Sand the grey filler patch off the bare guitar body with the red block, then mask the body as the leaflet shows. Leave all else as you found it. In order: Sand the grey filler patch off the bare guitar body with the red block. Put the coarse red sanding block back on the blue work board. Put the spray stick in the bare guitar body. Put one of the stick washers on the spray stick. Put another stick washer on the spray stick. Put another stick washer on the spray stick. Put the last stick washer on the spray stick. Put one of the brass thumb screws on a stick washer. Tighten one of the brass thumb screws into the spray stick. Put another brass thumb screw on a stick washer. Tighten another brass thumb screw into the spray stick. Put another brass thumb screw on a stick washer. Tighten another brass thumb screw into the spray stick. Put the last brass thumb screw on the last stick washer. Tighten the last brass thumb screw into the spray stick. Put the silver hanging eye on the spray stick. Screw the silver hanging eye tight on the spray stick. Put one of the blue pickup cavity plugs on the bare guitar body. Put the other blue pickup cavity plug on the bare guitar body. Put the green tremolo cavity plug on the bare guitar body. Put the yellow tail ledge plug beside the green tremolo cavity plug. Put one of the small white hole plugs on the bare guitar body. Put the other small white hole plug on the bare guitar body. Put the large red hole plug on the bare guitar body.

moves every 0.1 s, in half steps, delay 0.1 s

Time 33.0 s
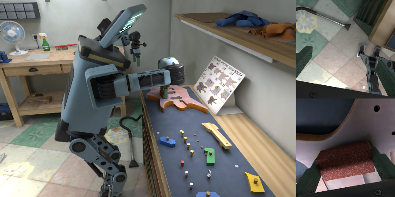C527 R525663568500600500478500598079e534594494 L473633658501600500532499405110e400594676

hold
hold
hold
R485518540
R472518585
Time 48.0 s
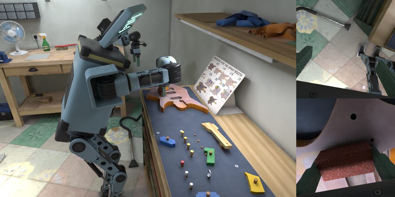C527 R522663579500600500478500597079e531596504 L473633658501600500532499405110e401594676

R524520393
R500520471
R478520555
R470520606
R475520603e470514594
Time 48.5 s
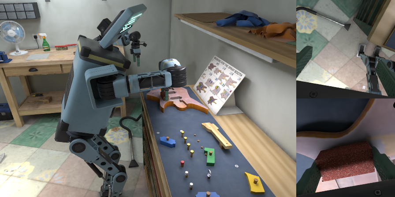C527 R525663567500600500478500598079e534595493 L473633657501600500531500405110e401594675

R497520525e492506522
R519520439e519502443
R529520390e531500396
R524520393e525504397
R502520469e507508472
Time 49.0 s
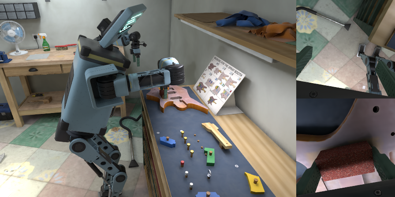C527 R525663568500600500478500598079e534595494 L473633658501600500532499405110e400594676

R480520553e488512555
R470520604e475518599
R474520603e470518596
R497520525
R521520441
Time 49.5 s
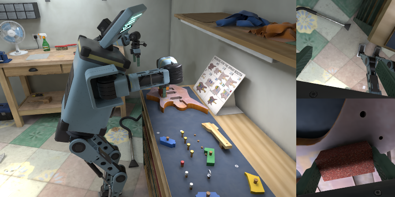C527 R522663578500600500478500598079e530595504 L473633658501600500531500405110e401594675

R532520392
R526520385e524498393
R514520424
hold
R500520492
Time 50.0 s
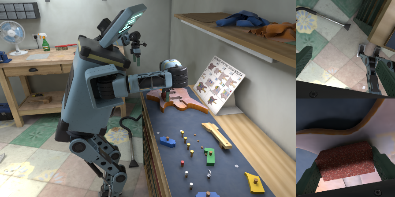C527 R527663560500600500478500598079e535594486 L473633658501600500531500405110e400594675

hold
R498520500
R487520537
R473520583
R469520612
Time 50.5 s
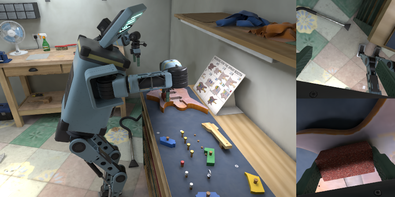C527 R526663562500600500478500598079e535594488 L473633657501600500531500405110e401594675

R475518603e470514596
R497518525e494508520
R519520439e519502443
R529520390e531498396
R524520393e523500400
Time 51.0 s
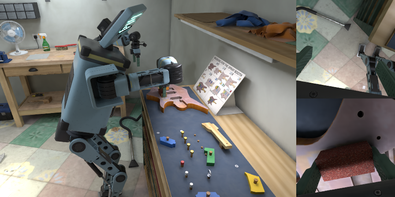C527 R524663574500600500478500597079e532595499 L473633659501600500532499405110e400594676

R500520471e506508476
R480520555e488514555
R470520604e475518599
R475518603e470518594
R497518525e494512520
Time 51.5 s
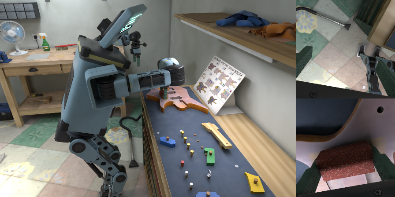C527 R524663573500600500478500598079e532595499 L473633657501600500531500405110e401594675

R521520439e521504439
R529520390e531500396
R524520393e524502402
R500520471e507510472
R478520555e488514555
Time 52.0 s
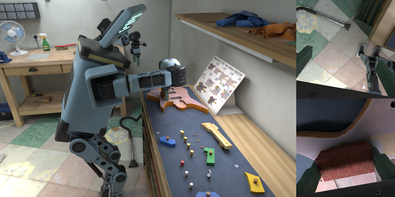C527 R526663565500600500478500598079e535594489 L473633658501600500532499405110e400594676

R470520606e473516603
R475518603e470518594
R499518525e494514520
R521520439e521506439
R529520390e531500396
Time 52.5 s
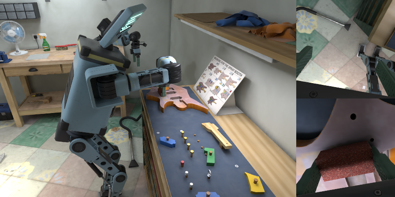C527 R522663579500600500478500597079e531596504 L473633658501600500532499405110e400594675

R524520393e524500402
R500520471e506506476
R480520555e488512555
R470520604e475518599
R475518603e470520594
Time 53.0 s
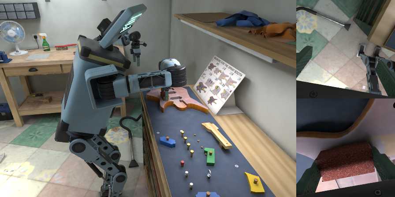C527 R525663567500600500478500598079e534594493 L473633657501600500531500405110e401594675

R497518525e492512524
R521520439e521506439
R531520390e531500396
R524520393e524500402
R500520471e506506476
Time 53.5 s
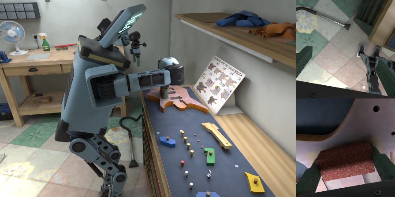C527 R525663571500600500478500598079e534595494 L473633658501600500532499405110e400594676

R478520555e488514555
R470518604e475518599
R475518601e471520591
R499518525e492512524
R521520441e519502441
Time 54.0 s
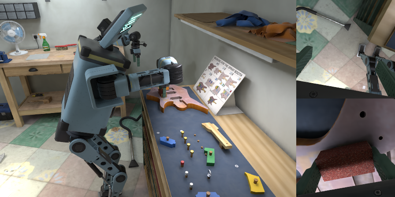C527 R522663578500600500478500598079e531596504 L473633658501600500531500405110e401594675

R529520390e531500396
R524520393e524502402
R500520471e507510472
R478520555e488514555
R470518606e475518599
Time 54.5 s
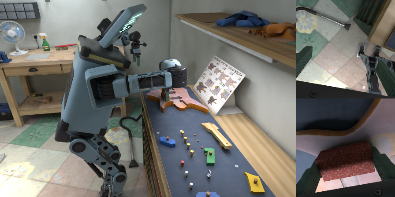C527 R526663563500600500478500598079e535594489 L473633657501600500531500405110e401594676

R475518603e470518594
R499518525e492510524
R521520439e519502443
R529520390e531500396
R524520393e524502402
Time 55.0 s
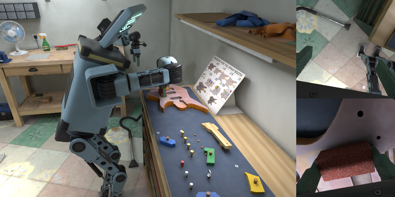C527 R523663577500600500478500597079e532595499 L473634658501600500532499405110e400594676

R500520471e507510472
R478520555e488514555
R470518606e475518599
R475518601e470518596
R497518525e492510524
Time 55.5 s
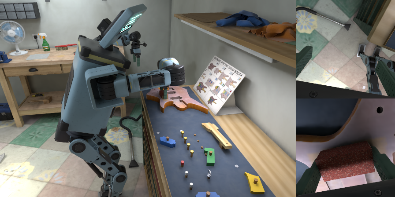C527 R524663573500600500478500598079e532595499 L473633657501600500531500405110e401594675

R521520439e519504443
R531520390e531500396
R524520393
R500520471
R478520555
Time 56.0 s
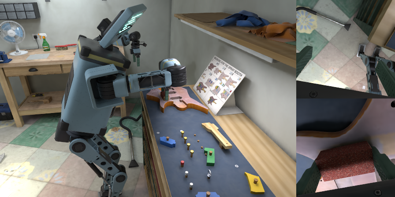C527 R526663563500600500478500598079e535594489 L473633658501600500531500405110e400594676

R470518606
R475518601e470514594
R499518525e492506522
R521520439e519502443
R529520390e531500396
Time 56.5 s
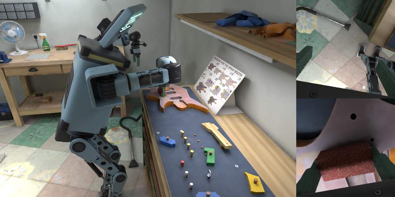C527 R522663579500600500478500597079e530596504 L473633658501600500532499405110e400594675

R524520393e525502397
R502520469e507508472
R478520555e488514555
R470518604e475518599
R475518603e470518594
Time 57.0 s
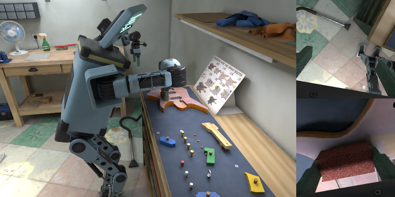C527 R526663564500600500478500598079e534595493 L473633657501600500531500405110e401594675

R499518525e492510524
R521520439e519502443
R529520390
R524520393
R500520471
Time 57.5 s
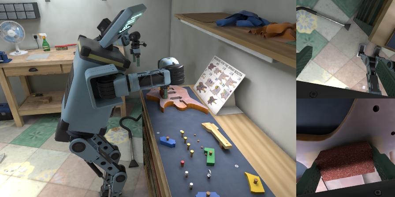C527 R525663568500600500478500598079e534595494 L473633658501600500532499405110e400594676

R478520555
R470518604e473514603
R475518601e470512594
R499518525e492508524
R521520439e519502443
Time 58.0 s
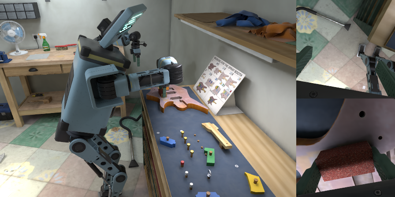C527 R522663578500600500478500598079e530596504 L473633658501600500531500405110e401594675

R529520390
R527520387
R514520426
R506520468
hold
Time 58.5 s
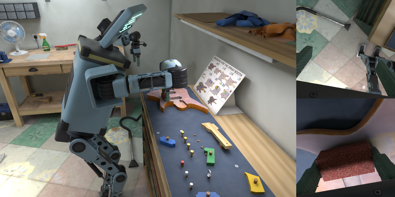C527 R527663560500600500478500598079e535594486 L473633658501600500531500405110e400594675

hold
R487520537
R473518583e484512585
R467518612e473514609
R476518603e470516594
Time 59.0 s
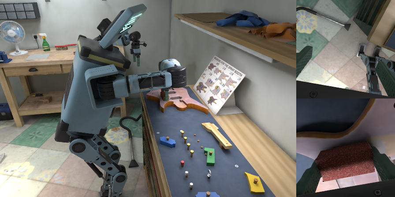C527 R525663567500600500478500598079e534595493 L474633657501600500531500405110e401594675

R497518525e493510524
R521518439500498500500e521506439
R531518390e531500396
R524518393e523500400
R500518471e506506476
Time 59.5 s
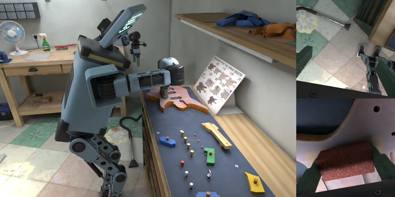C527 R525663568500600500477500597079e534595493 L473633658501600500532499405110e400594676

R478518555e488512555
R470518606e475516599
R477518602e470518596
R499518525e492510524
R521518439e519504443
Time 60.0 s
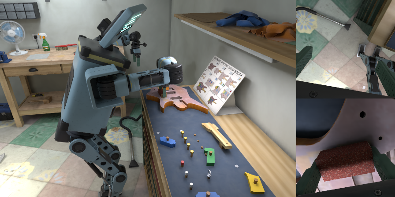C527 R522663578500600500477500597079e531596504 L473633658501600500531500405110e401594675

R531518390e531500396
R524518393e523500400
R500518471e506506476
R478518555e488512555
R470518606e475518601
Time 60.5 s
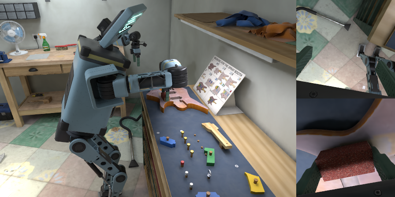C527 R526663562500600500477500597079e535594489 L473633657501600500531500405110e401594675

R475518603e470518596
R497518525e492512524
R521518439e519504441
R531518390e531500396
R524518393e524500402
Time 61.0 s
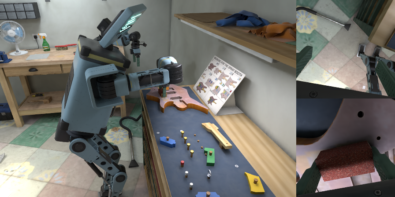C527 R523663577500600500477500597079e532595499 L473633658501600500532499405110e400594676

R500518471e506506476
R478518555e488512555
R470518604e475516599
R475518601e471518591
R499518525e494512520
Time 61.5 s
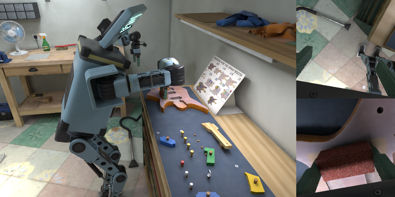C527 R523663573500600500477500597079e532595499 L473633657501600500531500405110e401594675

R521518441e519504441
R530518392e530500394
R524518393e524500402
R500518471e507508472
R478518555e488512555
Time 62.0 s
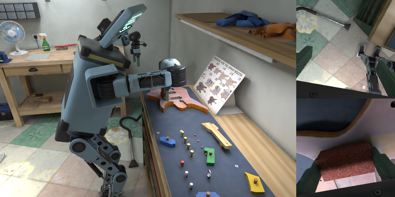C527 R526663565500600500477500597079e535594489 L473633658501600500531500405110e400594676

R470518606e473516603
R475518601e471518591
R499518525e494510520
R521518439e519504443
R532518392e530500394
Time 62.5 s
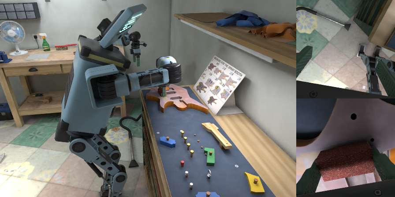C527 R522663579500600500477500597079e531596503 L473634658501600500532499405110e401594676

R524518393e523500400
R500518471e506506476
R478518555e488512555
R470518606e475518601
R475518603e470518596
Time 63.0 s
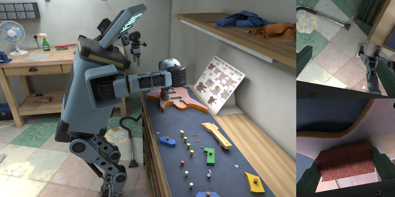C527 R525663567500600500477500597079e534595493 L473633657501600500531500405110e401594675

R497518525e492510524
R521518439e519504441
R531518390e531500396
R524518393e523500400
R500518471e507508472
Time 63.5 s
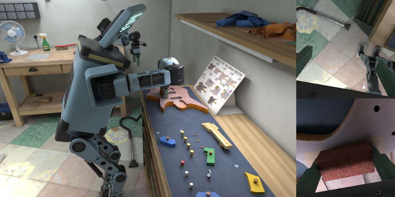C527 R525663571500600500477500597079e534595493 L473633658501600500532499405110e400594676

R478518555e488514555
R470518606e475516601
R475518603e470516596
R499518525e492512524
R521518439e519504441
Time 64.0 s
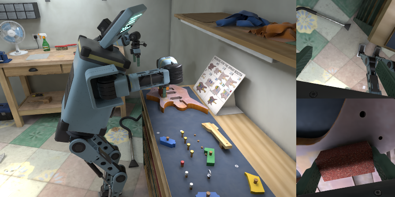C527 R522663578500600500477500597079e531596504 L473633658501600500531500405110e401594675

R531518390e531500396
R524520393e523500402
R500518471e506504476
R478518555
R470518606
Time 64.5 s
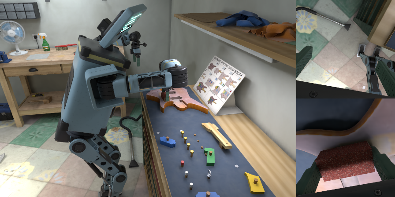C527 R526663562500600500477500597079e535594489 L473633657501600500531500405110e401594676

R475518603
R497518525
R521518439e519500441
R531518390e530494394
R524518393e524498402
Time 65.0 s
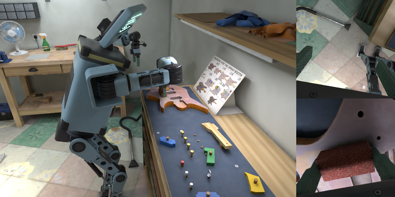C527 R523663577500600500477500597079e532596499 L473633658501600500532499405110e400594676

R499518472e506504476
R479518557
R470518606
R475518601
R499518525
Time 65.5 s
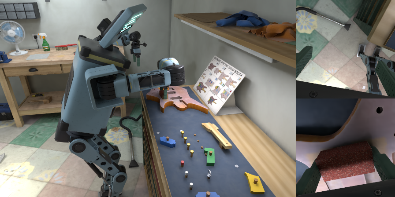C527 R523663573500600500477500597079e532595499 L473633658501600500531500405110e401594675

R521518439e519500441
R531518390e530494394
R524518393e523498402
R500518471e506506476
R478518555e488512555
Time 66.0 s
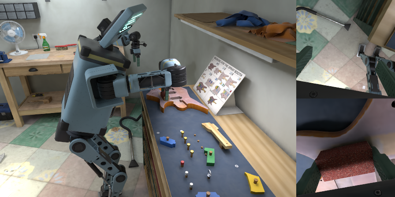C527 R526663563500600500477500597079e535594488 L473633658501600500531500405110e400594676

R470518606e475518599
R475518603e470518596
R499518525e492510524
R521518439e519504443
R529518390e531500396
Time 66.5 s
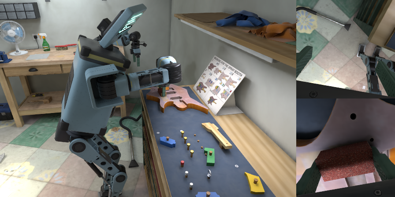C527 R522663579500600500477500597079e531596504 L473633658501600500532499405110e401594676

R527520387e524500393
R516520426
R506520468
hold
hold
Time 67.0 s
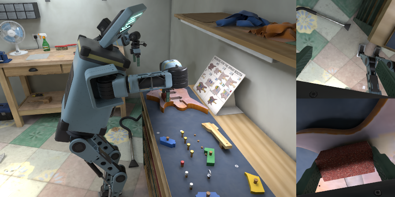C527 R527663559500600500477500597079e535594485 L473633658501600500532500405110e400594675

R487518537
R472518583
R467518612e473516611
R475518603e470514596
R499518525e494510520
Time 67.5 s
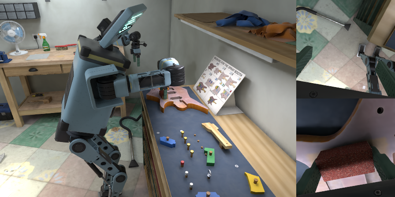C527 R523663573500600500477500597079e532595499 L473633657501600500531500405110e401594675

R521518439e519504443
R531518390e531500396
R524518393e524500402
R500518471e506506476
R479518557e488514555
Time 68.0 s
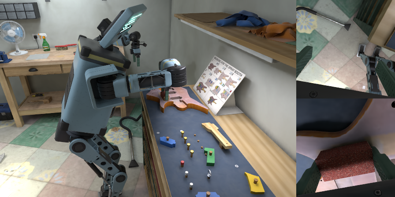C527 R526663563500600500477500597079e535594488 L473633658501600500531500405110e400594676

R468518606e473516603
R475518601e471520591
R499518525e492510524
R521518441e519502441
R529518390e531500396
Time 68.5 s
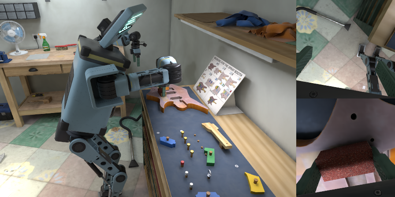C527 R522663578500600500477500597079e531596503 L473633658501600500532499405110e401594676

R524518393e523502402
R500518471e506506476
R478518555e488512555
R470518606e475516599
R475518601e471520591
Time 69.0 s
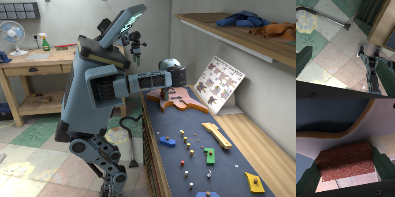C527 R525663567500600500477500597079e534595493 L473633657501600500531500405110e401594675

R499518525e492510524
R521518441e519502441
R532518392e531500396
R524518393e523500400
R500518469e506506476
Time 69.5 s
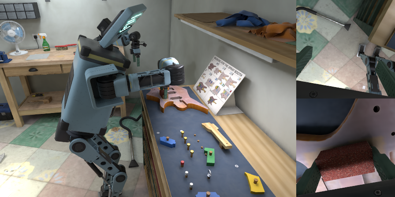C527 R525663571500600500477500597079e534595493 L473633658501600500532499405110e400594676

R478518555e488512555
R470518606e475518601
R475518603e470518596
R499518525e492510524
R521518439e519504441
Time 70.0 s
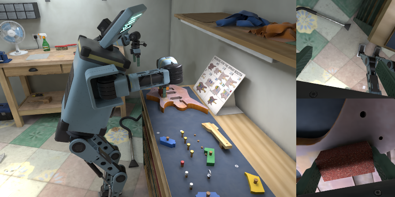C527 R522663578500600500477500597079e531596503 L473633658501600500531500405110e401594675

R531518390e531500396
R524518393e524500402
R500518471e506506476
R478518555e488514555
R468518606e475518599
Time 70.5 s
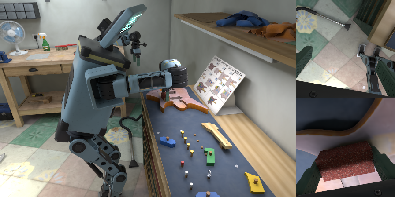C527 R526663562500600500477500597079e535594488 L473633658501600500531500405110e401594676

R475518603e470518596
R499518525e492510524
R521518439e519504443
R529518390e531500396
R524518393e524500402
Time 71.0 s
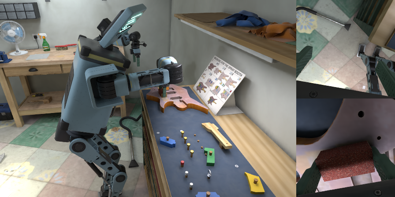C527 R524663574500600500477500597079e532595499 L473634658501600500532499405110e400594676

R500518471e505506475
R478518555e488514555
R470518606e475516599
R475518601e472518593
R499518525e492510524
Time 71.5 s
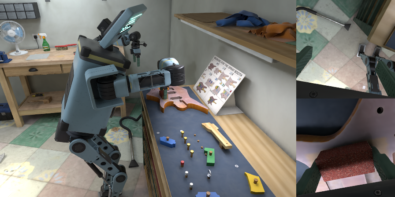C527 R524663570500600500477500597079e532595499 L473633657501600500531500405110e401594675

R521518441e519504441
R532518392e530500394
R524518393e523500400
R500518469e507508472
R478518555e488514555
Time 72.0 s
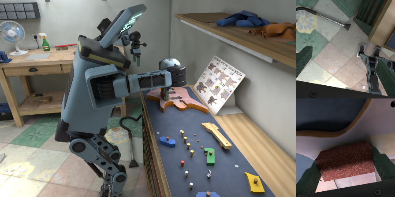C527 R526663565500600500477500597079e535594489 L473633658501600500532500405110e400594676

R470518606e475516601
R475518603e470516596
R497518525e492512524
R521518439e519504441
R531518390e531500396
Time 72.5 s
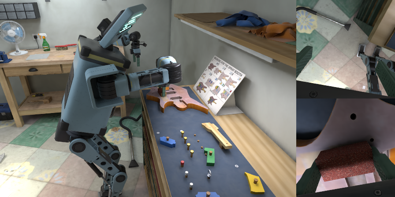C527 R522663579500600500477500597079e531596504 L473633658501600500532499405110e401594676

R524518393e523500400
R500520471e506504476
R479518557
R470518606
R475518601
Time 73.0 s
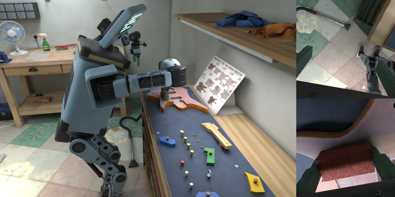C527 R525663567500600500477500597079e534594493 L473633657501600500531500405110e401594675

R498518523
R521518441e519502441
R530518392e529496399
R524520393e523498402
R500518471e507508472
